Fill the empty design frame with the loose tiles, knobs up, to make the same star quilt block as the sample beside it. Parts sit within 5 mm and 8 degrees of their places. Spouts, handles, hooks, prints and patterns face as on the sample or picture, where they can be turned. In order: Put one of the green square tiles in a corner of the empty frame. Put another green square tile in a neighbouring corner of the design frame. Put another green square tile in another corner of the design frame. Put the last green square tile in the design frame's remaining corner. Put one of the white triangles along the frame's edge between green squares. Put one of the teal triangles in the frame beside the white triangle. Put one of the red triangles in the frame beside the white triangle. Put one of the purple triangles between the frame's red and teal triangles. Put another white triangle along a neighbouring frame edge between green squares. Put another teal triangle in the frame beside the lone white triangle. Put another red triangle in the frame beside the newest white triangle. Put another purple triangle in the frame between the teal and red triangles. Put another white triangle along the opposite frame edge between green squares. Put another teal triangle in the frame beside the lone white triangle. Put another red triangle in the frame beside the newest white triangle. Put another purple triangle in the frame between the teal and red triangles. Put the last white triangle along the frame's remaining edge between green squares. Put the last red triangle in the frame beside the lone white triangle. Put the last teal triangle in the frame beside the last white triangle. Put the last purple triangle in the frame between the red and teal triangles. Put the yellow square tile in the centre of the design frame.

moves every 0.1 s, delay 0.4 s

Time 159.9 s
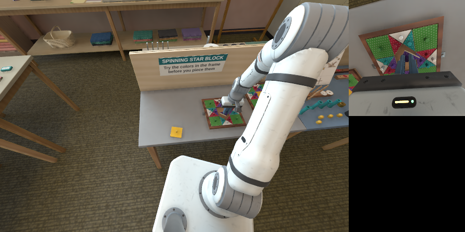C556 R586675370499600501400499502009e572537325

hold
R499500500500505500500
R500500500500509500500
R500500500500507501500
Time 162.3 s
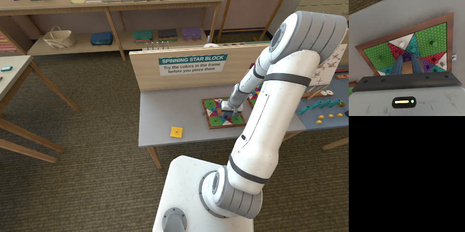C556 R587679369500600500401500511022e572537324

R445499483500498500500
R445500482499498501500
R445500482500498501500
R445500482500498501500
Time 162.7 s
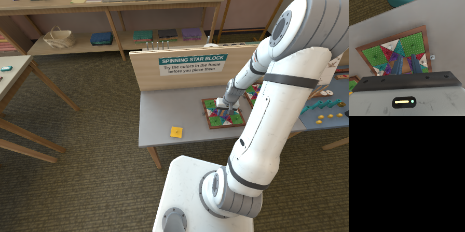C556 R570670364500600501400500509022e560530317

R444500482500498500500
R444500483500498500500
R444501482500498501500
R445503483
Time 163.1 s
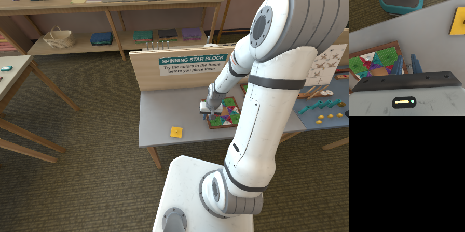C556 R547670356500600501400500506022e547527314

R450507485500499501500
R458512487499498501500
R473517492
R488520497
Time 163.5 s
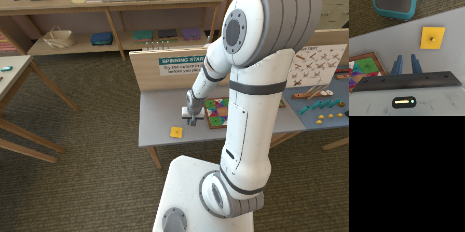C556 R524670348501600501400500503022e534527310

R497514500
hold
hold
hold
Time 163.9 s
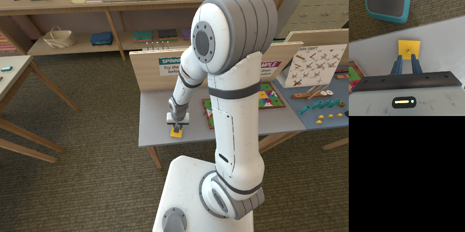C556 R509675344500600500400500501022e525531314

R500508500
R500515500
R500515500
R500510500
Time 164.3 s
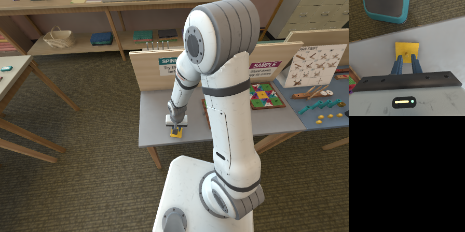C556 R508678344500600500400500501022e524532315

R500505500
R500502500
hold
hold
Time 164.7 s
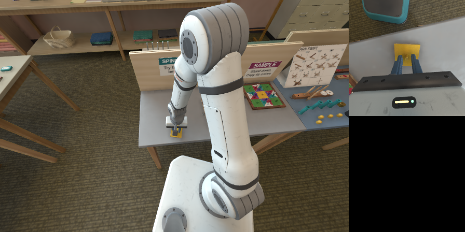C556 R509683344500600500400500501022e522536319

R500500500501500500478
R500500500
hold
hold
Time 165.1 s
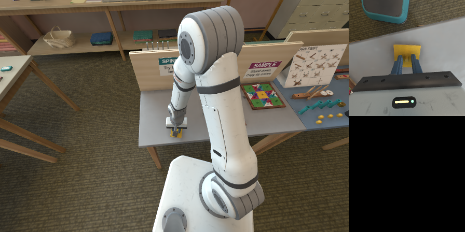C556 R508684344500600500400500501022e522536319

hold
hold
R500497500
R500486500
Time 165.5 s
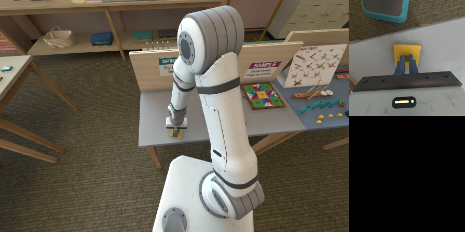C556 R508684344500600501400500501009e522536319

R503474501
R516469507500498500500
R530471514499497500500
R541481520499496500500
R546491523500496499500
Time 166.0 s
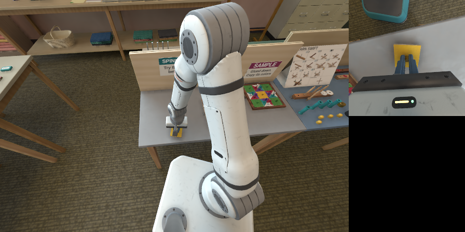C556 R509678344500600501400500501009e524532315

R548497524500496499500
R549499524500495499500
R549500524500495499500
R548500524501496499500
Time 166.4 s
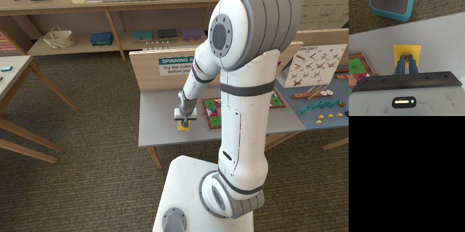C556 R524670351499600500400499496009e537528312

R548501524501496500500
R549501524500495500500
R549500524500495499500
R548500524500496499500
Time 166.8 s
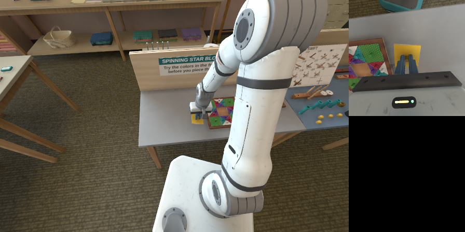C556 R545669362500600500401500490009e548529317

R548501523500496499500
R548504523500496499500
R543509521500496500500
R535514518500496500500
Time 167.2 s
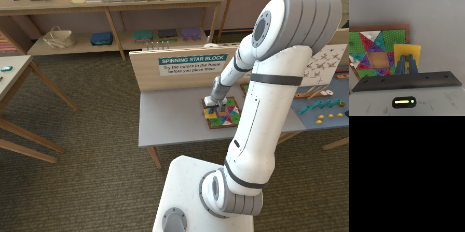C556 R565669372499600500401499483009e559533322

R521518510
R508519504
R501513501501500499500
hold
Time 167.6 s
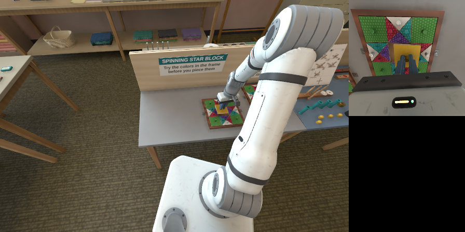C556 R583673381499600499403499477009e569539328

hold
hold
hold
R500504499
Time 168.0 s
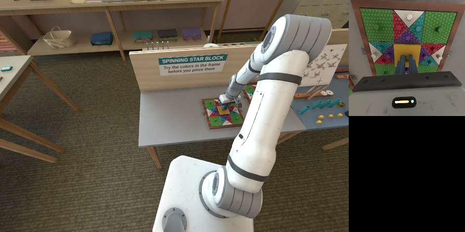C556 R585679382500600500403500476009e571543331

R500509499501500500500
R500510500
R500507500
R500503500
hold
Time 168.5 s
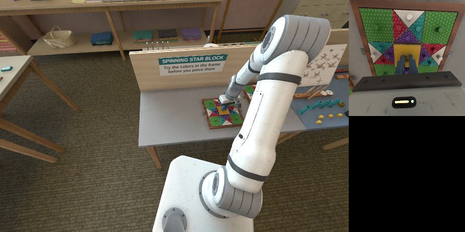C556 R585680382500600500403500476009e571544332

hold
R500500500500500500513
hold
hold
hold
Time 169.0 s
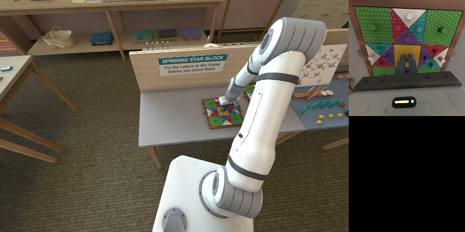C556 R585682382500600501403500477009e572545333

R500493500
R500481500
R499467499
R499455497
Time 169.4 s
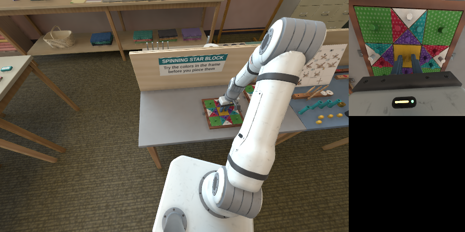C556 R585682382500600501403500477022e572545333

R499448495
R498445492
R497449491
R497455490
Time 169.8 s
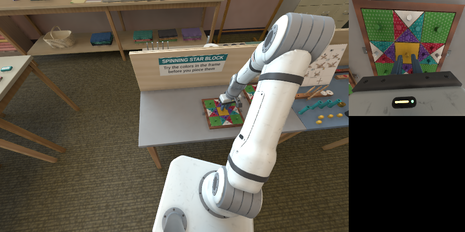C556 R585673381500600501403500476022e570538326

R498463491
R498472493
R499482496
R499492498
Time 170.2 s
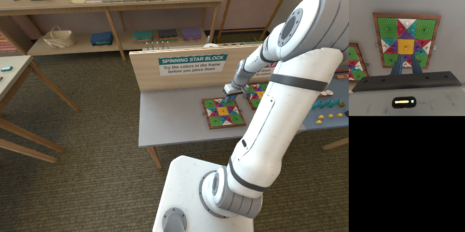C556 R584650378500600501403500476022e565527311

hold
hold
hold
hold
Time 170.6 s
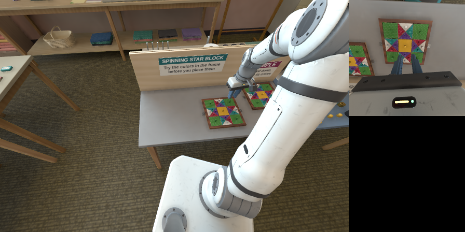C556 R584640376500600501403500476022e563523305

hold
hold
hold
hold
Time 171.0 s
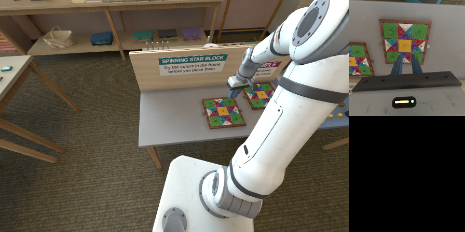C556 R583640376500600501403500476022e563524305

hold
hold
hold
hold
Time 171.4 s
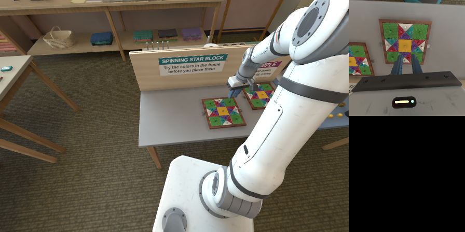C556 R583640376500600501403500476022e563524305

done
